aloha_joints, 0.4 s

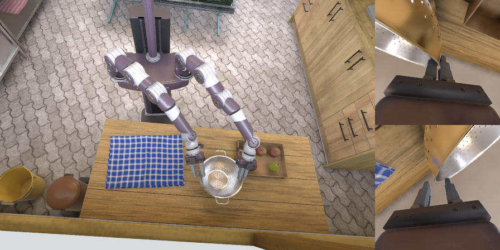R joints -41 81 -4 49 83 -22 -32, 669 229 140, 83 23 -52, 9 86 51, 38. L joints 33 79 15 18 51 46 -65, 701 461 127, 70 -20 -68, 12 98 -17, 11. Torso joints 762. Camera 868 51 1208, -42 12 -90, 9 99 9
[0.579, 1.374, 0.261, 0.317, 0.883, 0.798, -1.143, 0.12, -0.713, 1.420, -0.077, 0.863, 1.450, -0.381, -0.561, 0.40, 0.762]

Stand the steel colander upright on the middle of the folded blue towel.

[0.578, 1.371, 0.264, 0.319, 0.879, 0.795, -1.143, 0.09, -0.717, 1.457, -0.095, 0.830, 1.491, -0.383, -0.603, 0.40, 0.762]
